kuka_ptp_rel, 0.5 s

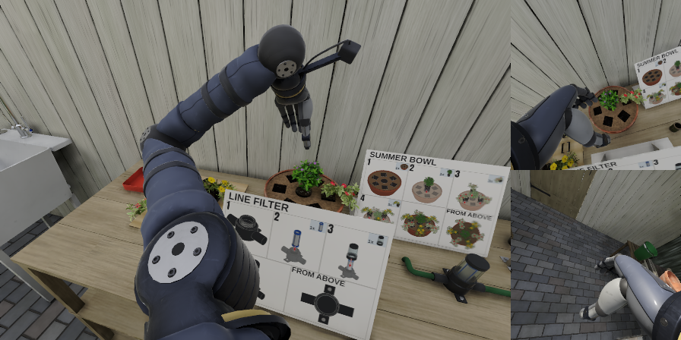R joints 94 123 -65 114 76 -89 43, 254 -632 368, 4 4 -100, 58 -82 -1, 86, tips 15 -4 124, 21 97 126, 4 97 125, -13 98 122, -28 98 106. L joints 108 99 -65 127 75 -110 82, 353 487 422, 23 -12 -96, -47 -88 0, 72, tips 15 -4 125, 21 -90 126, 4 -90 125, -12 -91 122, -27 -92 108. Torso joints 722. Base. Head 70 35. Camera 79 83 650, 28 77 -57, 94 -34 0

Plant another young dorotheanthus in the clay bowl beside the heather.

R: PTP_REL {A1 -0.06, A2 -0.13, A3 0.30, A4 -0.02, A5 0.06, A6 -0.26, A7 0.04}
L: PTP_REL {A1 -2.16, A2 23.65, A3 0.68, A4 2.19, A5 4.47, A6 10.76, A7 -19.81}
L: GRIP(71.9)
SET_torso({t1 -1.2})
